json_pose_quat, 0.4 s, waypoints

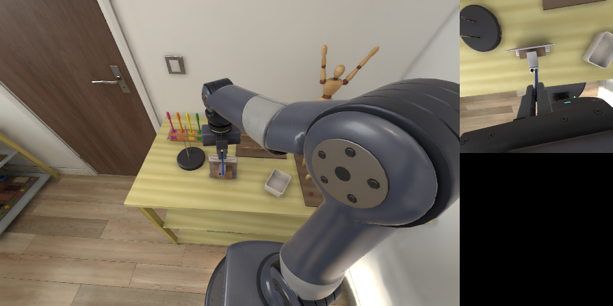R 385 211 212, 0 0 -100, 17 -99 0, 6. Base. Head 4 50. Camera 17 159 662, 64 4 -76, 7 -100 0
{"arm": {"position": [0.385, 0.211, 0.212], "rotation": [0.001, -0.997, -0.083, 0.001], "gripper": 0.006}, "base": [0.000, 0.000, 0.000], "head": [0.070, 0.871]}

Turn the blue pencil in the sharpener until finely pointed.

{"arm": {"position": [0.384, 0.211, 0.210], "rotation": [0.003, -0.922, 0.388, 0.002], "gripper": 0.000}, "head": [0.070, 0.868]}
